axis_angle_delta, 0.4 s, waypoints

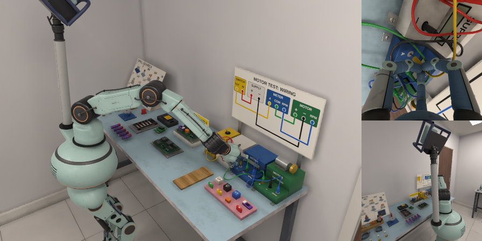R 555 -507 80, 73 1 -69, 69 0 73, 2, tips 0 -7 130, 9 3 133, -9 3 132. Base. Camera -390 -1388 998, 49 73 -48, 83 -56 -2

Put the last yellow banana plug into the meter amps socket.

position: 0.1 -0.1 -0.2; rotation: 0.13 0.88 0.46 0.6; gripper: 0.0; thumb: 0.0 0.2 -0.1; index: -0.9 -0.3 -0.6; middle: 0.8 -0.3 -0.6
base: 0.0 0.0 0.0
